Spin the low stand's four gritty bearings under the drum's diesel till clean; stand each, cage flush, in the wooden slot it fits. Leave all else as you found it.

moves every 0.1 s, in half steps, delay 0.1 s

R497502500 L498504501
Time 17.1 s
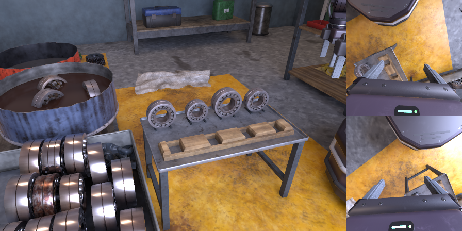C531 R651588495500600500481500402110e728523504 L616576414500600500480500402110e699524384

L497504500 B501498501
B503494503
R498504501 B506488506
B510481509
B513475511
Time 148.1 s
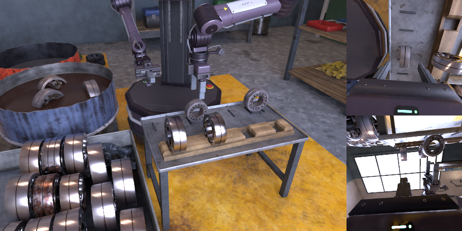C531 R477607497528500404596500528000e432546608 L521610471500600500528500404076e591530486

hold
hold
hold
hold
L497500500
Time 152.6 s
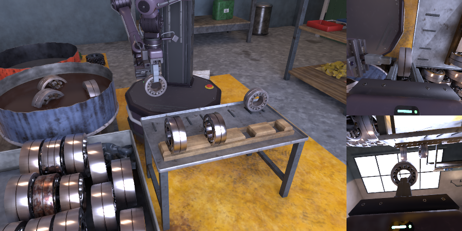C531 R477607497528500404596500528000e432546609 L480602487500600500528500404033e543507461

R505502485
R511502467
R514502458
R513502460500500500540
R511500464500500500540
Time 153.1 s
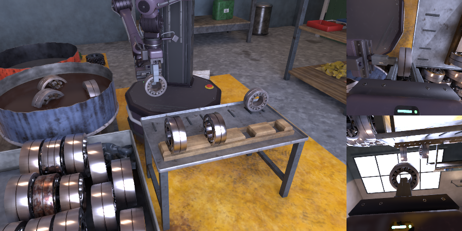C531 R478607491528500404596500528000e434549605 L480602487500600500528500404033e543507461

R511502470500500500540
R507502483500500500540
R502502496500500500540
R500502500501500502538
hold
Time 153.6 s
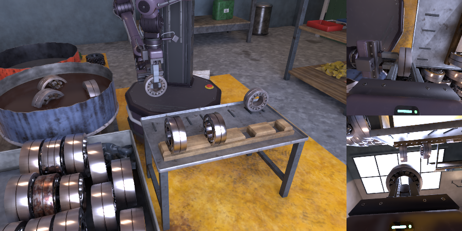C531 R480607485528499404596500528023e435552602 L480602486500600500528500404033e543507461

hold
R500502500500500500500
hold
hold
R502502499
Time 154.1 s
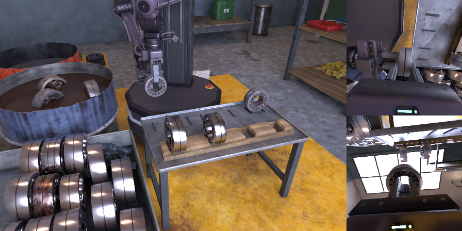C531 R480607485528500404596500528023e435552602 L480602486500600500528500404033e543507461

hold
L501500502500500500540
L500500503500500500540
L501498502500500500540
L501498502500500500540
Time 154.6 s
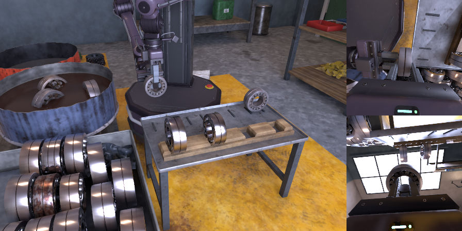C531 R480608485528500404596500528024e435552602 L479602487500600500528500404038e543508461

L503502500500500500534
hold
L501502502
hold
hold
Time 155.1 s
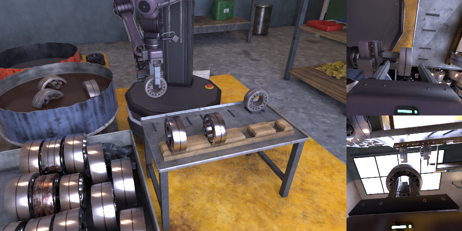C531 R480608485528501404596500528024e435552602 L480602487500600500528500404079e543508461

hold
hold
hold
R494498500
R476498494
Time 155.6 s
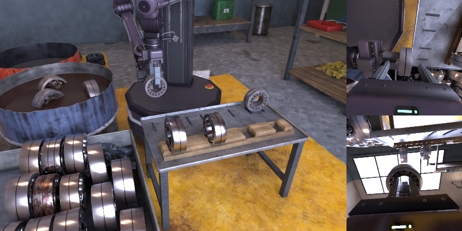C531 R480608485528501404596500528024e435552602 L480602487500600500528500404079e543508461

R455498488
R440496483
R434496485500500500500
R434496491508500503500
R436498500518500506500
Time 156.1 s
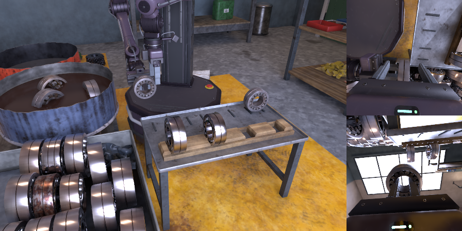C531 R468608481528501404596500528024e430552601 L480602487500600500528500404079e543508461

R436498508526500509500
R437496515532500509500
R436494518533500511500e464458531
R436494518533500511500e461460526
R436494518532500509500
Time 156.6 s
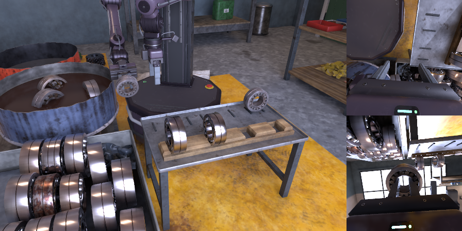C531 R448608484527533410596500528024e417541609 L480602487500600500528500404079e543507461

R436494521532500509500
R436494521533500511500
R435496520533502511500
R435498520532502512500
R435500522533500511500
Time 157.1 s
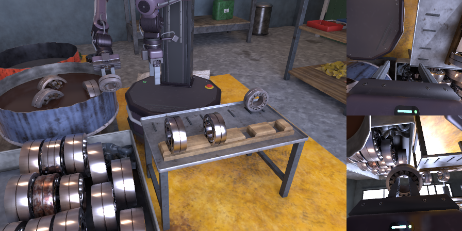C531 R432608489523561424596499528024e406534610 L479602487500600500528500404079e543508461

R432500522533500511500
R427502523533500511500
R423504524533500511500
R419504525533500511500
R417506527535500510500
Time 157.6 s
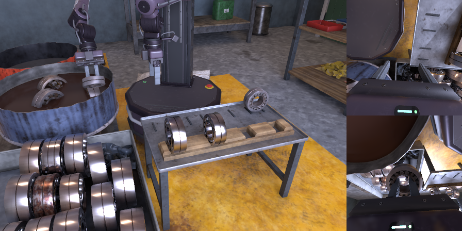C531 R411610497514587452596500529024e387525600 L479602487500600500528500404079e543508461

R417508527536500511500
R417510527535500512500
R419510528533500511500
R423508527533502511500
R430504523530502511500
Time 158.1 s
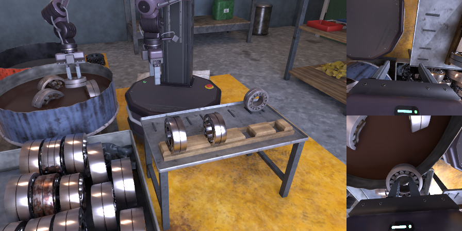C531 R389613505505599484596500529024e375520584 L479602487500600500528500404079e543508461

R446500517522500507500
R464498513515500505500
R482498507508500503500
R494496502
hold
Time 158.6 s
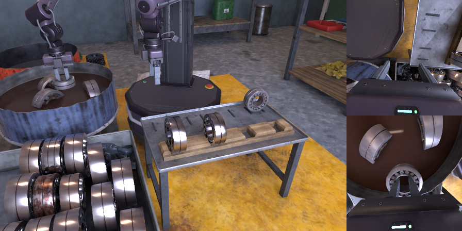C531 R378614508500600500596500528024e373521578 L479602487500600500528500404079e543507461

hold
R500494500
hold
hold
hold
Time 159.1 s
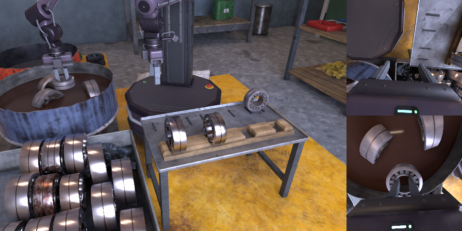C531 R378614508500600500596500528024e373521578 L479602487500600500528500404079e543507461

hold
L503502500
hold
hold
L501500502
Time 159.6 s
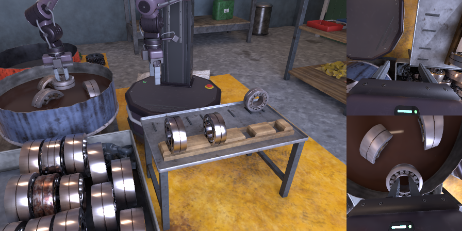C531 R378614508500600500596500528024e373521578 L480602487500600500528500404079e544508461

hold
R501496502
R501514502
R501538502
R502566499
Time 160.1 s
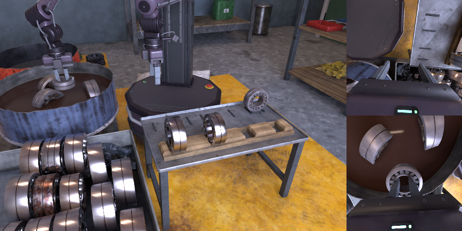C531 R378618508500600500596500528024e374524577 L480602487500600500528500404079e544507461

R502584499500500500500
R501594502
R501598502
R501600502
R500598500
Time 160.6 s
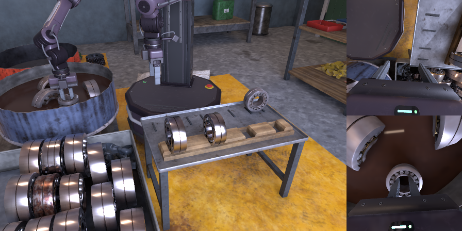C531 R378641508500600500596500528024e381535574 L480601487500600500528500404079e544507461

R500590500
R503580500
R503560500
R500538500
R497524500
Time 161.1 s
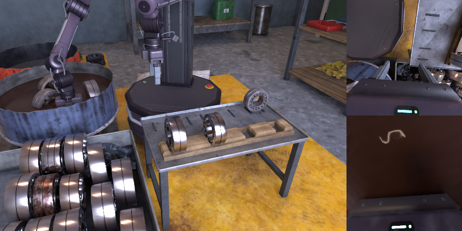C531 R378666508500600500596500528024e391548564 L480602487500600500528500404079e544507461

R500518500
R500514500
R501522502
R503524503
hold
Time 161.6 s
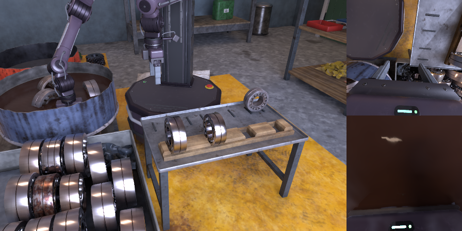C531 R378669508499600500596501528024e392549562 L480601487500600500528500404079e543507461

R503524503
hold
hold
hold
hold
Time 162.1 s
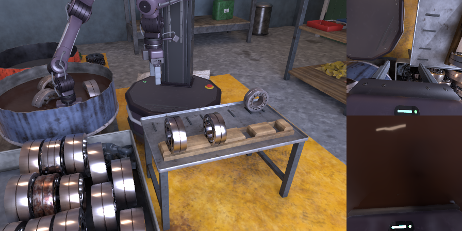C531 R378669508499600500596501528024e392549563 L480602487500600500528500404079e543508461

hold
hold
hold
hold
hold
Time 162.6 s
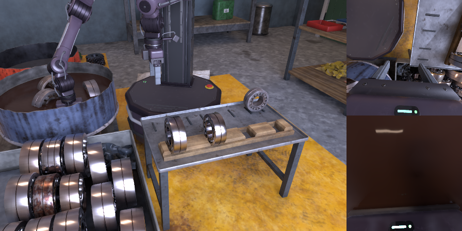C531 R378669508499600500596501528024e392549563 L480602487500600500528500404079e543508461

hold
hold
hold
hold
hold
